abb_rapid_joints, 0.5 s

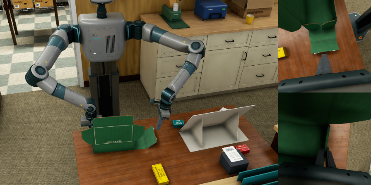R joints 84 25 -126 104 72 -55 90, 520 -127 44, 1 0 -100, -5 -100 0, 8. L joints 89 49 -123 102 90 -49 -42, 556 284 98, -2 -18 -98, -100 5 1, 0. Torso joints 829. Base. Camera 1879 -125 1339, -80 17 -58, 19 98 2
T_ROB_R: MoveAbsJ [84.4,24.8,-125.8,104.3,72.4,-55.0,89.8], vmax, fine, tool0;
T_ROB_R: g_MoveTo 8.1;
T_ROB_L: MoveAbsJ [89.0,48.8,-122.9,102.0,89.9,-49.5,-42.2], vmax, fine, tool0;
T_ROB_L: g_MoveTo 0.0;
Set_torso [828.5];
Set_base [0.0,0.0,0.0];

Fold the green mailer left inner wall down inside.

T_ROB_R: MoveAbsJ [84.6,24.9,-125.8,104.5,72.5,-55.0,89.9], vmax, fine, tool0;
T_ROB_R: g_MoveTo 4.1;
T_ROB_L: MoveAbsJ [79.4,50.7,-120.8,94.7,97.2,-40.3,-56.6], vmax, fine, tool0;
T_ROB_L: g_MoveTo 0.2;
Set_torso [824.5];
Set_base [-0.1,0.0,0.0];
